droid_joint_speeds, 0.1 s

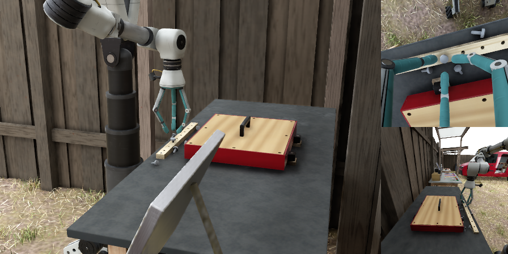R joints 64 70 -104 140 52 -74 29, 331 -252 62, 0 0 -100, 67 74 0, 29, tips 0 -21 200, 18 10 200, -18 11 200. Torso joints 486. Base. Camera 890 -1595 521, -33 90 -30, 94 35 0

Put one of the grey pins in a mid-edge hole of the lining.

[-0.11, -0.08, -0.05, -0.15, -0.13, 0.11, 0.00, 0.83, 0.000, 0.000, 0.000, 0.000, 0.000, 0.000, 0.000, 0.000, 0.000, 0.000, 0.000, 0.000, 0.00]
